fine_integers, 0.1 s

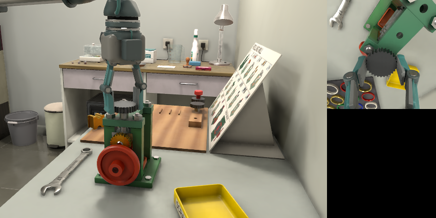R 777 -3 174, 0 0 -100, 77 64 0, 48. Base. Camera 931 -569 336, -13 95 -28, 99 14 3
77745,-328,17432,13318,28428,36,4831,0,0,0

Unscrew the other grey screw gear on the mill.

77738,-332,17428,5508,30913,44,3869,-3,1,1
